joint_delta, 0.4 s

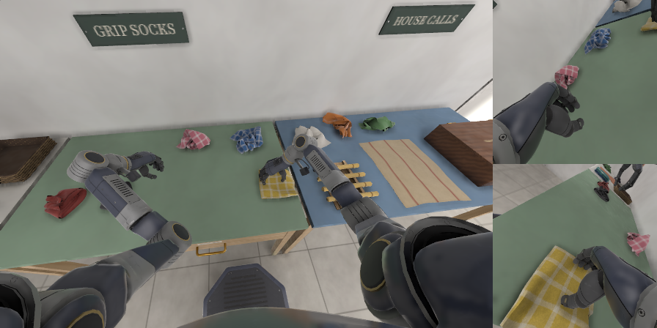R joints 40 45 -61 62 72 -84 -79, 501 -184 834, -5 -6 -100, 3 100 -6, 72, tips 15 3 124, 21 90 125, 4 91 125, -13 91 122, -28 92 108. L joints -3 34 42 90 16 -96 -61, 532 306 944, 8 -4 -100, -88 47 -9, 21, tips 15 -29 124, 21 -65 125, 4 -65 125, -13 -65 122, -27 -67 109. Torso joints 638. Base. Camera 109 -9 1493, 61 -7 -79, -12 -99 0

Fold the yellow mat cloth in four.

R517488518485526498457501t500500500i500500500m500500500r500500500l500500500 L500500500500500500500501t500500500i500500500m500500501r500500500l500500500 B500500500
